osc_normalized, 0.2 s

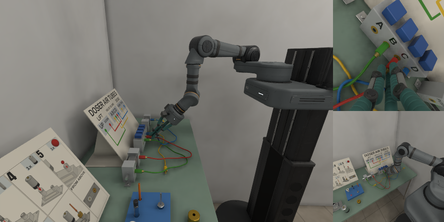R 631 -13 51, 66 -4 -75, 75 7 66, 9. Base. Camera 540 780 477, 2 -94 -34, -100 -2 1

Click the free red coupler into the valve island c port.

[0.080, -0.002, 0.000, 0.028, 0.002, 0.000, 1.00, 0.000, 0.000, 0.000]
